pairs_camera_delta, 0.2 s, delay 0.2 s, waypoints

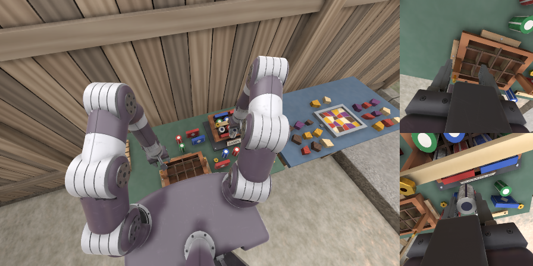R 203 -12 862, 1 51 86, 98 -19 10, 38. L -203 156 783, 1 53 85, 92 -34 20, 57. Base. Camera 908, 0 -52 -85

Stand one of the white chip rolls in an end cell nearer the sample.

R: position x=-100 y=+29 z=-29 rotation rx=-0.1 ry=-3.0 rz=-4.0 grip=-7 | L: position x=-62 y=+24 z=+47 rotation rx=+0.1 ry=-0.5 rz=+0.0 | base forward=+0 left=+1 turn_left=+0.0
